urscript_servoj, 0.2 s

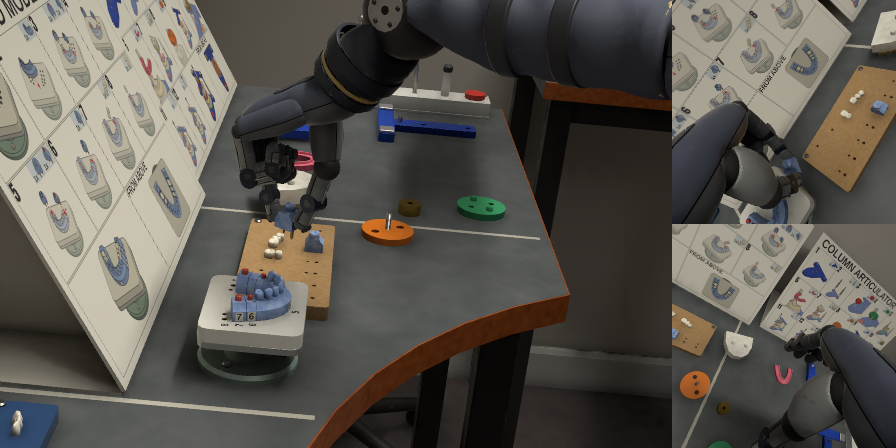R joints 119 11 -79 103 -95 101 -89, 439 50 241, 0 0 -100, 100 0 0, 96, tips 15 -12 123, 21 106 124, 4 106 125, -13 107 122, -28 104 102. L joints -31 112 33 107 101 -48 11, 527 348 107, 0 0 -100, -94 35 0, 7, tips 15 -30 124, 16 -59 126, 7 -45 65, -10 -42 57, -22 -41 52. Torso joints 569. Camera 361 1225 472, 13 -91 -39, -98 -17 9
servoj([2.0799, 0.2000, -1.3847, 1.8037, -1.6665, 1.7546, -1.5592]) # right
rq_move(0) # right
set_thumb([0.015, -0.012, 0.123]) # right
set_index([0.021, 0.106, 0.124]) # right
set_middle([0.004, 0.106, 0.125]) # right
set_ring([-0.013, 0.107, 0.122]) # right
set_little([-0.028, 0.104, 0.102]) # right
servoj([-0.5471, 1.9504, 0.5835, 1.8724, 1.7707, -0.8421, 0.1867]) # left
rq_move(237) # left
set_thumb([0.015, -0.030, 0.124]) # left
set_index([0.016, -0.059, 0.126]) # left
set_middle([0.007, -0.045, 0.065]) # left
set_ring([-0.010, -0.042, 0.057]) # left
set_little([-0.022, -0.041, 0.052]) # left
set_torso([0.569])

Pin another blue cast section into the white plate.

servoj([-0.6528, 1.9301, 0.6730, 1.7016, 2.0368, -0.9084, -0.3189]) # left
rq_move(255) # left
set_thumb([0.015, -0.038, 0.123]) # left
set_index([0.017, -0.050, 0.124]) # left
set_little([-0.021, -0.040, 0.053]) # left
